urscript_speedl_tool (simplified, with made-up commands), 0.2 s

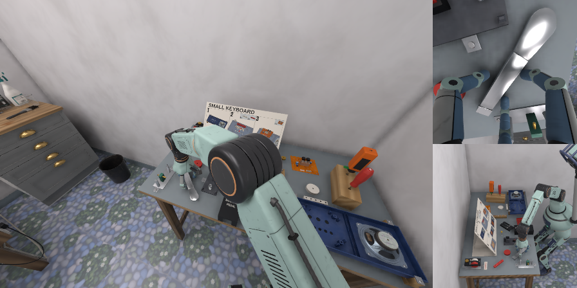R -147 600 421, -1 100 0, -90 -1 -44, 61, tips 0 -39 147, 34 19 147, -34 19 146. Base. Camera 617, 0 66 75, 100 0 0

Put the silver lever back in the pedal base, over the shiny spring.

speedl(in_tool([-0.001, 0.002, 0.002, 0.00, 0.00, 0.00]), a=5)
rq_move(158)
set_thumb([0.000, 0.031, 0.000])
set_index([-0.031, -0.015, 0.000])
set_middle([0.026, -0.018, 0.001])
set_base([0.000, 0.000, 0.00])
